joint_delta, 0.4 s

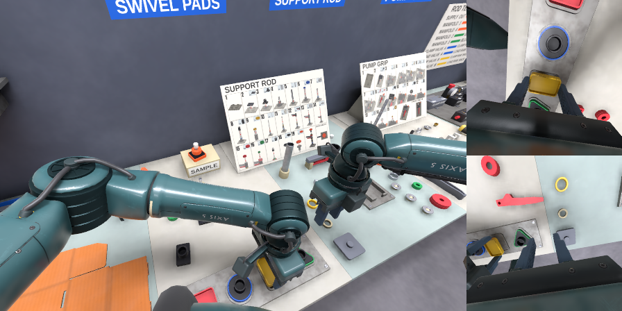R joints 72 76 -83 128 -100 85 -138, 338 -300 107, -1 0 -100, 19 -98 0, 35. L joints 78 -12 -104 91 -102 80 26, 282 -144 42, 1 0 -100, 98 17 1, 56. Torso joints 379. Base. Camera 112 -19 536, 74 -18 -65, -23 -97 0

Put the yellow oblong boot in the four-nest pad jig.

L482487483472487484491490 B500500500
